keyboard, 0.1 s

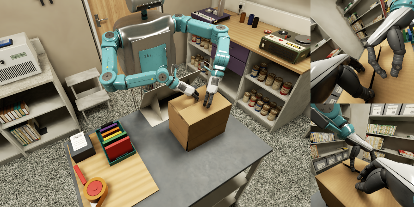R 165 719 800, 48 82 31, 65 -10 -76, 9, tips 15 35 125, 21 58 125, 4 61 126. L 221 721 757, -17 98 -2, 25 6 97, 62, tips 15 -6 125, 22 -79 125, 4 -89 125. Base. Camera 972, -5 69 72, 100 7 0

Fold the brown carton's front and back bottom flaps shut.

R> z2 L> z2 index 0 -4 0
